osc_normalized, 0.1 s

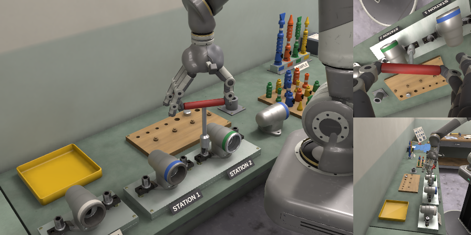R 420 -131 1056, 0 0 -100, 80 60 0, 113, tips 0 -72 176, 30 95 176, 0 65 178, -30 101 174. Camera 28 748 1567, 42 -76 -50, -89 -46 -5

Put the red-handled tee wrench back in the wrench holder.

[0.017, -0.002, 0.047, 0.003, -0.004, -0.027, -0.28, 0.000, 0.000, 0.000, 0.000, 0.000, 0.000, 0.000, 0.000, 0.000, 0.000, 0.000, 0.000]
